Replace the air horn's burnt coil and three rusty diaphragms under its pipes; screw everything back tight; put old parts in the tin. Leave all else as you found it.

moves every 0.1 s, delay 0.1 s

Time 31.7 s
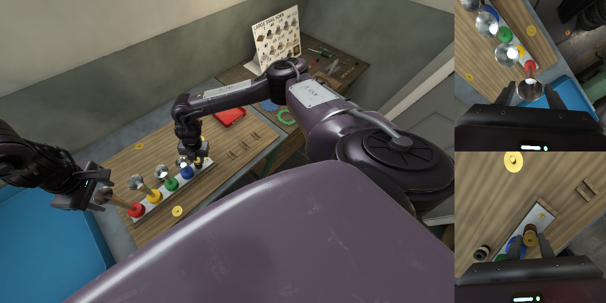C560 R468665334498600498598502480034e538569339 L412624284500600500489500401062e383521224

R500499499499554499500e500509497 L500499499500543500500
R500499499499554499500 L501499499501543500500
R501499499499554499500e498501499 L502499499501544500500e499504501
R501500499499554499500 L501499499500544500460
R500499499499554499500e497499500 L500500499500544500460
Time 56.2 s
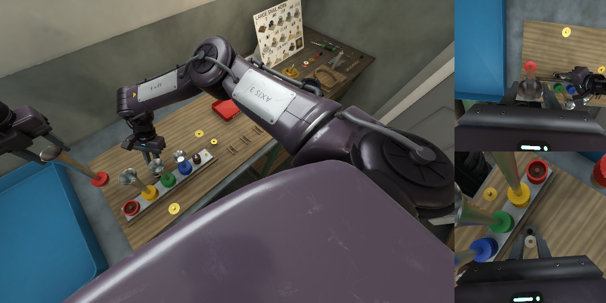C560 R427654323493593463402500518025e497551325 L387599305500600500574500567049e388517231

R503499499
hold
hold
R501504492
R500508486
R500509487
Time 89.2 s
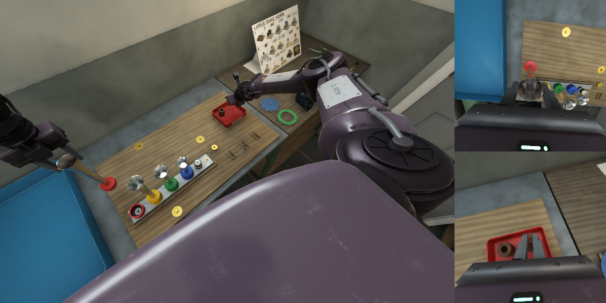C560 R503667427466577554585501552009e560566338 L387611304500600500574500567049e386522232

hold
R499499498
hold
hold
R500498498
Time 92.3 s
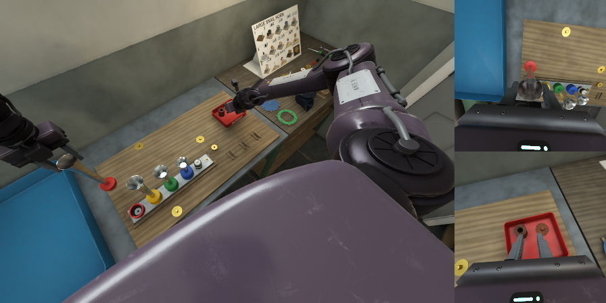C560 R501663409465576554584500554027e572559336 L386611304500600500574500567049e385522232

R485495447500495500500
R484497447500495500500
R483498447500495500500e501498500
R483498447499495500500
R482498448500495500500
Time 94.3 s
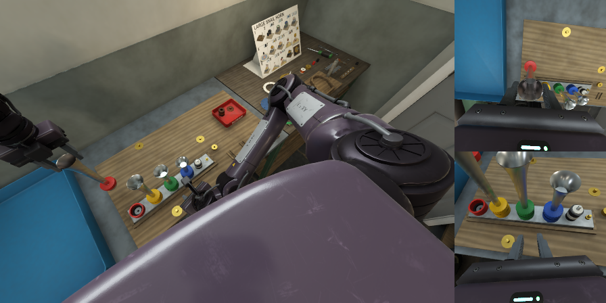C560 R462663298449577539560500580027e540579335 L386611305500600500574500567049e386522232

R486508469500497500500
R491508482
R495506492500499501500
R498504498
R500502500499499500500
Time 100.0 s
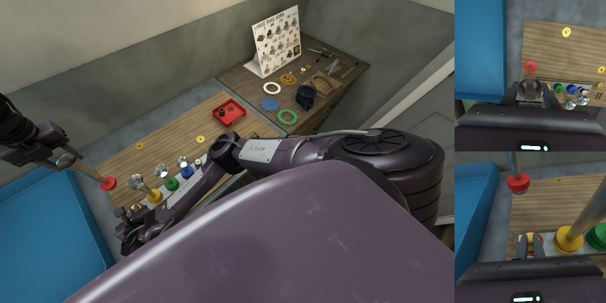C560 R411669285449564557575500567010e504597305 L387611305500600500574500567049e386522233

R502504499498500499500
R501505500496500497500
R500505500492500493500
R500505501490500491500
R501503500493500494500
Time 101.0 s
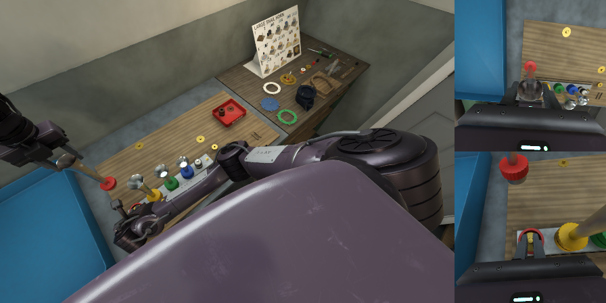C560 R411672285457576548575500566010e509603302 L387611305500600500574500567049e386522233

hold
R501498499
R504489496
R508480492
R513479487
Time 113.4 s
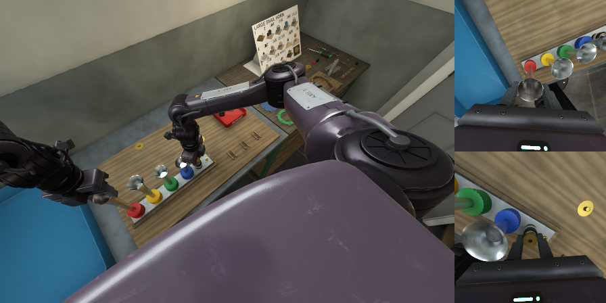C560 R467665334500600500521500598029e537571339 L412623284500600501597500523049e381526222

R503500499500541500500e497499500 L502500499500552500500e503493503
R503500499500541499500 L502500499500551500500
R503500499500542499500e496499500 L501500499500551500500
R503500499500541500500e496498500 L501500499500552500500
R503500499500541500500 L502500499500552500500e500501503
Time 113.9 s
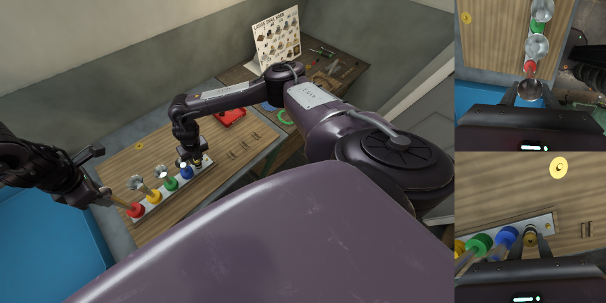C560 R467665334500600500589500546029e537570339 L412623284500600500565500424049e383522223

R502500499500541500500e497500500 L502500499500552500500
R502500499500541499500 L501500498500552500500
R502500499500541500500e498503499 L501500499500552500500e499503502
R502500499500541500500e497498500 L501499499500551500500
R502500499500541500500 L501499499500551500500
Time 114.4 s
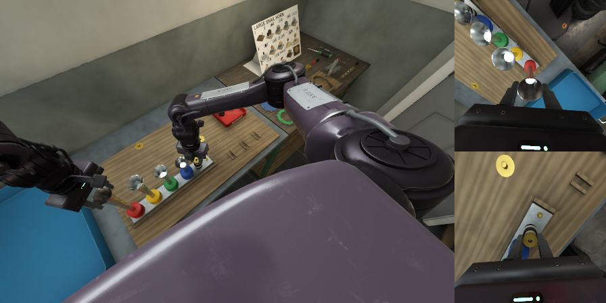C560 R467665334500600500595500469029e537571338 L411623283500600500472500404049e383522223

R502500499500541500500e498503499 L502499499500552500500e499504503
R502500499500541500500e496498500 L502499499500552500500
R502500499500541500500 L501499499500552500500
R502500499500541500500e497502499 L501499499500552500500e501501503
R502500499500542500500e495499500 L501499499500552500500
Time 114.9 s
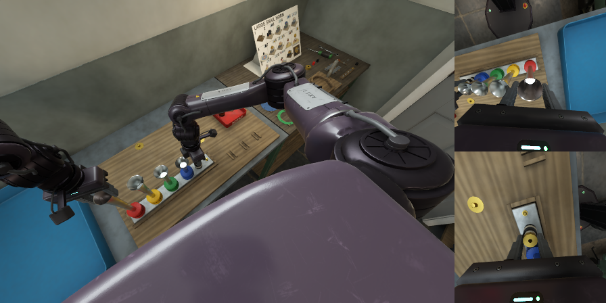C560 R468665334500600500552500414029e537571338 L412624283500600500407500462049e383521223

R502500499500541500500 L501499499500551500500e501500503
R501500499500541500500e498502499 L502499499500551500500
R501500499500541500500e497498500 L501499499500552500500e500503502
R501500499500541500500 L501499499500552500500
R501500499500541500500e498500500 L501499499500552500500
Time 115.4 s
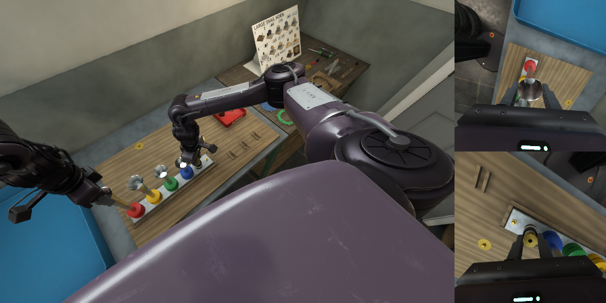C560 R468665333500600500468500405029e537571338 L411624283500600500424500565049e383521223

R502500499500541500500e498498500 L502499499500552500500e499504502
R502500500500541500500 L502499499500551500500
R502500500500542500500 L501499499500552500500
R502500500500542500500 L502499499500552500500
R502500500500538501510e500506498 L502500499500548500513
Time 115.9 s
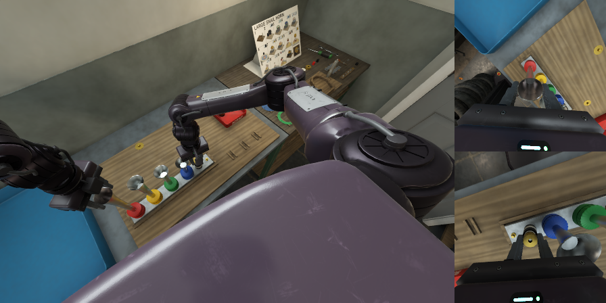C560 R468665333500600500410500457029e538573338 L412624284499600500513500599049e383521223

R502500500499522502505 L502500499500529500500
R502500500498506502500
R501500500498500502500
L501499499500499500500
L500499499
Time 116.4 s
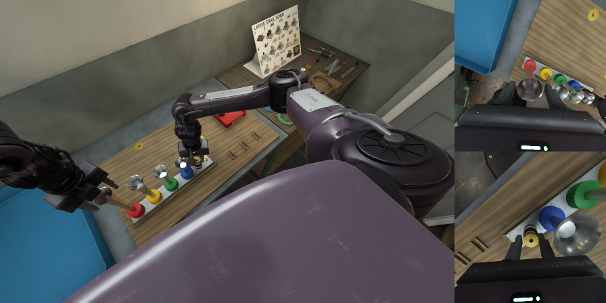C560 R468665334498600498401497483034e539574337 L412624283499600500547500588062e384519224

hold
hold
hold
hold
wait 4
R502500499501478500500 L501499499500482500500
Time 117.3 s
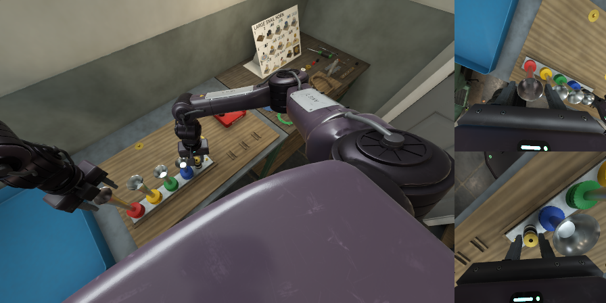C560 R468665334497600498401497483034e540574337 L411624284500600500546500589062e384519224

R502500499501456501500 L501499499500464500500
R501499499501450501500 L501500499500459500500
R501499500501449501500e494488504 L501500499500459500500e499505502
R501499499501449501500 L501499499500458500500
R501499499501449501500 L501499499500458500500
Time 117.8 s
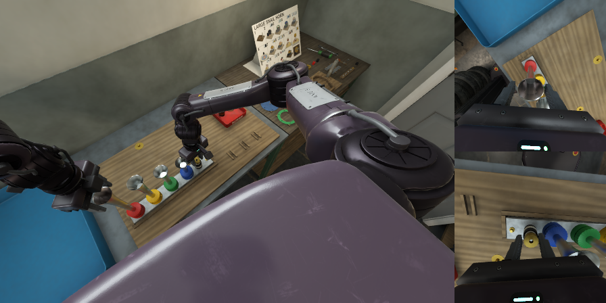C560 R468665334498600497437497422034e538570339 L412624283500600500489500599062e383522223

R501499499501449501500 L501499499500458500500
R500499500501450502500e493486503 L501499499500458501500
R501499500502450502500 L501499500500459501500
R501499499502449501500 L501500499500459500500e499504502
R501500499501449501500 L501499499500458500500
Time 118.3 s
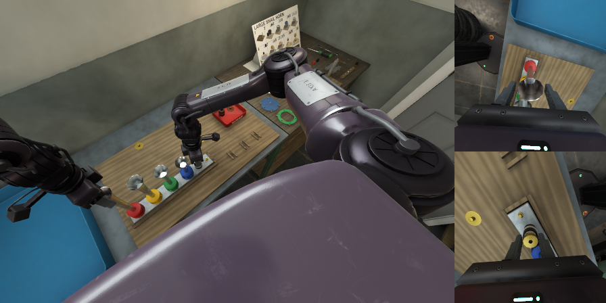C560 R468665334498600498539499408034e536563340 L412623283500600499416500554062e381526223

R501500499501449501500 L501499499500458500500
R501499499501449501500 L501500499500458500500
R501499499501449501500 L501500499500458500500
R501499500502449501500e490486500 L501500499500459500500e500503502
R501499500502449502500 L501499499500459501500
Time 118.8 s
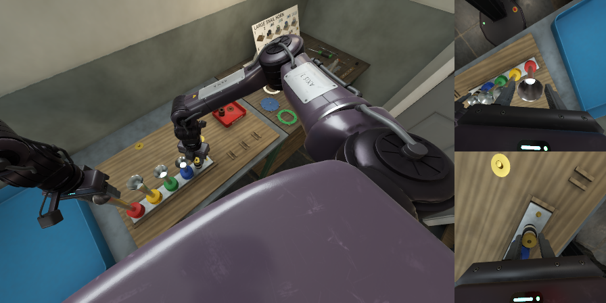C560 R468665334498600498598501482034e533558341 L412624283501600499403500476062e380529222

R501499499501450501500 L502499499500458501500e500500502
R501499499501450501500 L502499499500458500500e502496503
R501499499501449501500 L501499499500459500500
R501499499501449501500 L501499499500459500460
R501499499501449501500e494494499 L501499499500458500460e499504501
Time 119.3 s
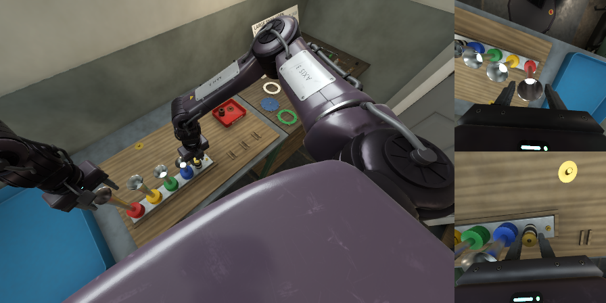C560 R468665334498600498570503572034e528550341 L412624283501600500449500414062e380529222

R501500500501453501466 L501499499500461500460
R502500500502472500500e494500500 L501500500500477500500
R501499500502496498500 L501500499500497500490
R501499499501522498500 L501500498500517500490
R501499500501542499500 L501500499500533500490
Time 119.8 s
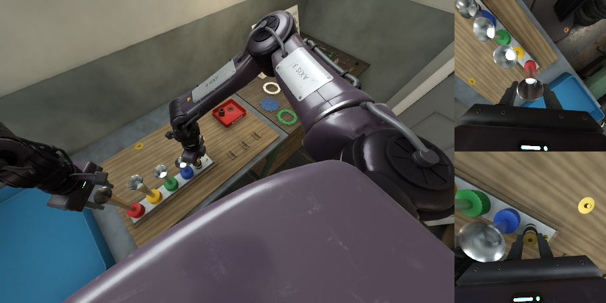C560 R468665334500600500530500596029e525548340 L411624284501600500486500401051e380531221

R501500501501550500500 L501500499500540500500e503493505
R501500501501551500500 L501500499500541500500
R501500501501551500500 L501500499500541500500
R502500501500550500500 L501500499500540500500
R502500501500550500500e503513499 L501500499500540500500
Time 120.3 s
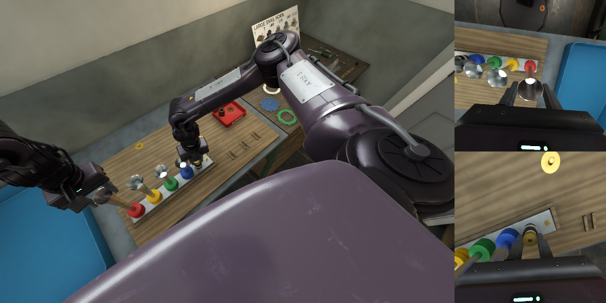C560 R467665333500600500595500532028e530556341 L411624284501600499422500437051e381528222

R502500501500551499500 L501500499500540500500
R502500501500551499500 L501500499500540500500e503493503
R503500501501551499500 L501500499500540500500
R503500501500551499500e503511498 L501500499501540500500
R503500501500551499500 L501500499501540500500
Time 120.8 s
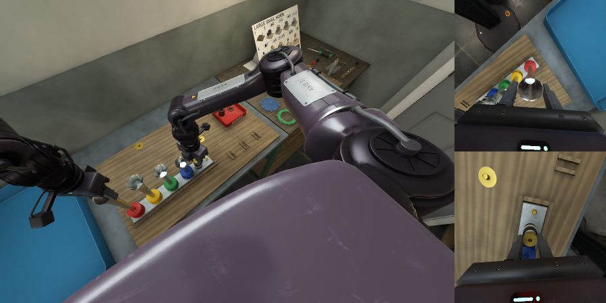C560 R467665333500600500580500440028e533563340 L411623284500600499400500509051e382525223

R504500501500551499500 L501500499500540500500
R504500501500551499500 L501500499500540500500e504493505
R504500500500551499500 L501500499500540500500
R504500500500551500500 L501500499500540500500
R504500500500550499500e502509497 L502500499500540500500e500502503
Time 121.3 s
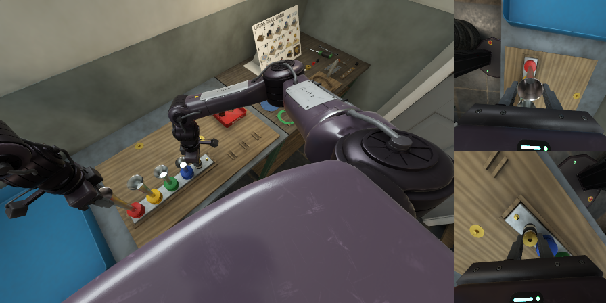C560 R467665334499600500494500400028e536569339 L412624284500600500435500576051e383521223

R504500500500550499500e498502499 L502500499500540500500
R504500499500551499500e498500500 L501500499500540500500
R504500499500551500500e500504499 L501500499500540500500
R504500499499551500500 L502500499500540501500
R503500499499547500510 L502500499500538501511
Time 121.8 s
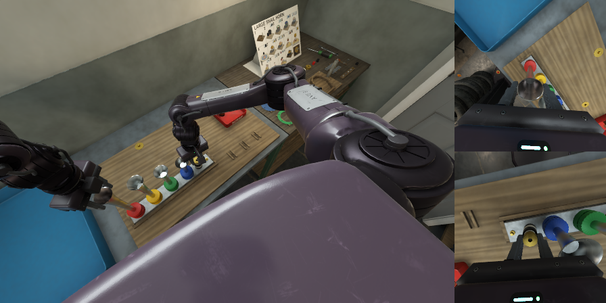C560 R467665334499600500414500449028e537572338 L412624283500600500507500600051e384520223

R503500498498528501506 L501500499500522500500
R503500498498508502500
hold
R503500498499499501500
R501499499
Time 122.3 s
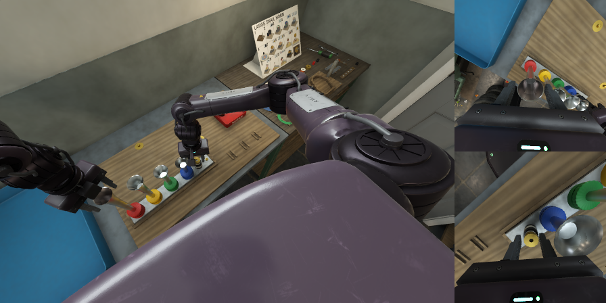C560 R468665334498600498402498481034e540575337 L411624283500600500534500594062e384518224

hold
hold
hold
R501499499501478501500 L501499499500482500500
R501499499501456501500e494490503 L502499499500464500500
R500499499501449501500 L502500499500459500500
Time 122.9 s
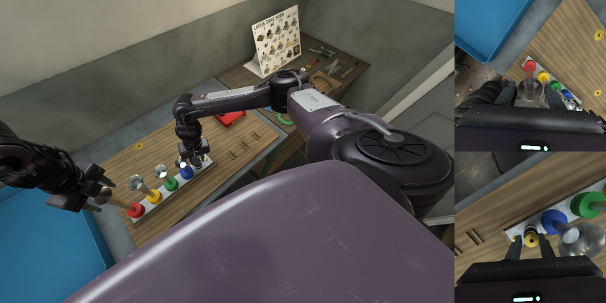C560 R468665334497600498406497467034e540574337 L411624283500600500523500597062e384519224

R500499499501449501500 L500500499500458500500
R501499498501449501500 L500499499500458500500
R501499499501449501500e493489503 L501499499500458501500
R501499499501449501500 L502499499500458501500
R501499500502449501500e492487503 L501499499500459500500
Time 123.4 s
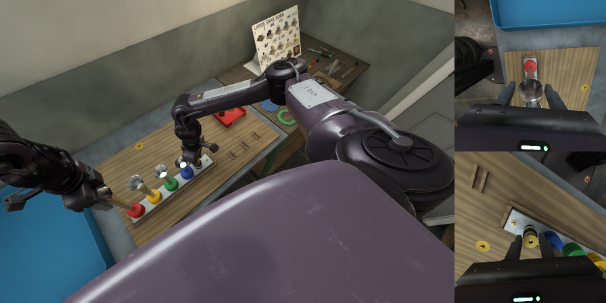C560 R468665334498600497484497401034e538569339 L412624283499600499439500579062e382523223

R501500500502449501500 L501500499500459500500
R501499499501450501500 L501500499500458500500
R501499499501450501500e493488501 L501499499500458500500e499504501
R501499499501449502500 L501499499500458500500
R501499499501449502500 L501499499500458501500
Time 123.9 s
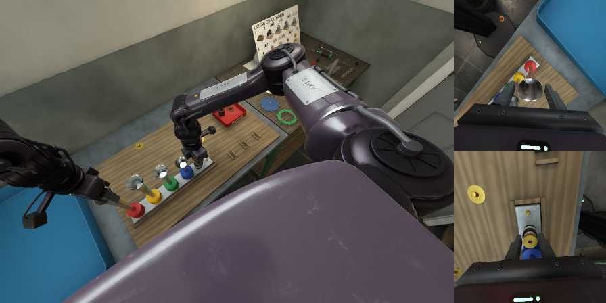C560 R468665334498600498573500432034e535562341 L412624283500600499401500511062e381527222

R501500499501449501500e489488500 L501499499500459501500
R501499500502449501500 L502500499500459500500
R501499500502449501500 L501500499500458500500
R501500499501449501500e489486499 L501500499500458500500e500500500
R501499499501449501500 L501499500501459500500e503493502
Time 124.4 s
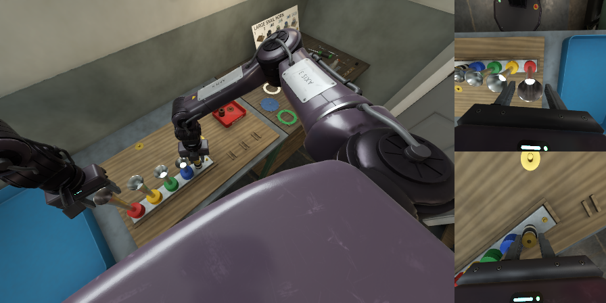C560 R468666334498600498597502524034e531555341 L412625283501600499424500435062e380531222

R501499499501450501500 L502498499500459500500
R501499499501450501500 L502499499500458500460
R501499499501449501500e495496499 L501500500500458500460e499503501
R501499500501453501466e498500499 L500500499500461500460
R502500500502472499500 L501499499500477500500
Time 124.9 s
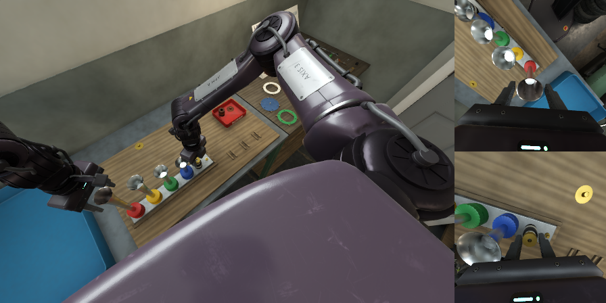C560 R468665334498600498535502593034e527548341 L412624284501600500493500400061e380530221

R501499500502495498500 L502499499499497500460
R501499499501522499500 L502499499500518500490
R501499500501542500500 L502499498500533500490
R501499501501550500500 L502499499500539501490
R501500501501551500500 L501499499500541501500
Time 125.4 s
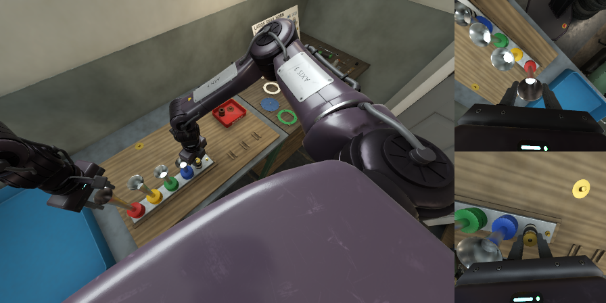C560 R468666333500600500559500581027e527551340 L412624284501600500473500404049e380530221

R501500501501551500500 L501499499500541500500e504493506
R502500501500551500500 L502499499500541500500
R502500501500550500500e503513499 L502499498500541500500
R502500501501550499500 L501499498500540500500
R502500501500551499500 L501499498500540500500
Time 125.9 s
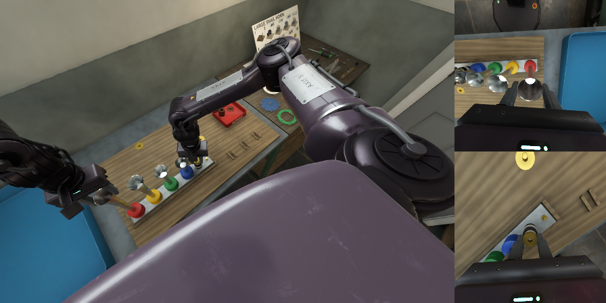C560 R468665333500600500600500497027e532558341 L412624284500600500413500451049e381527222

R503500501500551500500 L501499498500540500500
R503500501500551499500e503511498 L501499498500540500500e503493504
R503500501500551499500 L501499499500540500500
R504500501500551499500 L501499498500540500500
R504500501500551499500 L501499498500540500500
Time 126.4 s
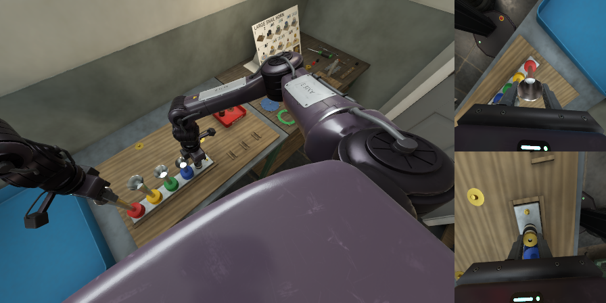C560 R467666333500600500553500415027e535565340 L412624284500600499403500526049e382524223

R504500500500551499500 L501499499500540500500e504493504
R504500500500551499500e501510497 L501499499500540500500
R504500500500550499500e501508497 L501499498500540500500e500501502
R504500500500550499500e499503499 L501499499500540500500
R504500499499551499500e499501500 L501499499500540500500
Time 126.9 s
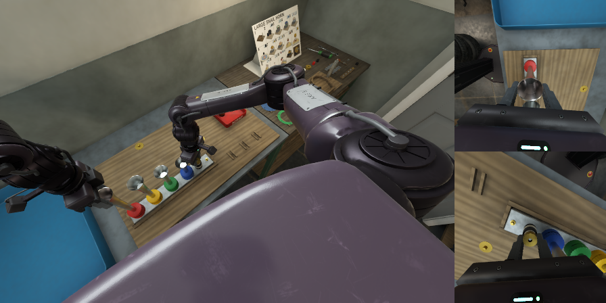C560 R467666333500600500460500409027e537572338 L412624283500600500449500586049e383522223

R504500499499551500500e500505498 L501499499500540500500
R504500499500550500500e501508497 L501499499500540500500
R503500499499547500510 L501499499500538500513
R503500498498528501507 L501499499500522500500
R503499498498508502500
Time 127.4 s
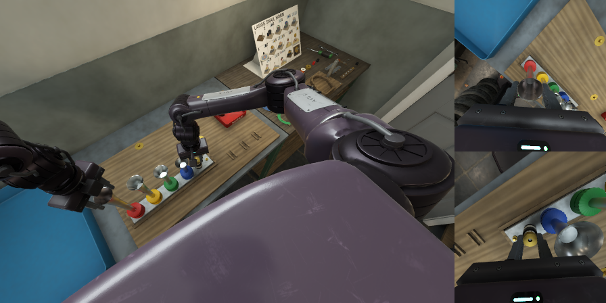C560 R467666334500600500403500476027e538574337 L412624283500600500519500598049e384519224

R502499499498500502500
hold
hold
hold
hold
hold
